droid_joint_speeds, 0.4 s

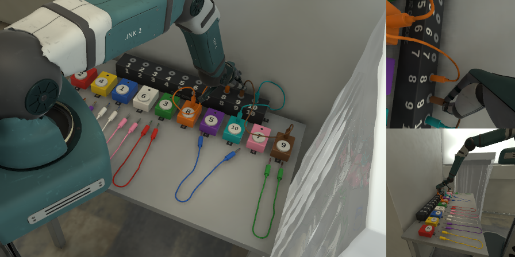R joints -17 88 66 -31 -59, 737 185 829, 62 -35 -70, 50 87 1, 0, tips 13 38 124, 16 54 126, 6 44 65. Torso joints 832. Base. Camera -12 -411 1653, 46 48 -75, 79 -60 9

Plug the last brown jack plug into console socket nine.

[-0.01, 0.01, -0.01, -0.01, 0.00, 1.00, 0.000, 0.000, 0.000, 0.000, 0.000, 0.000, 0.000, 0.003, -0.005, 0.000, 0.000, 0.000, 0.000]
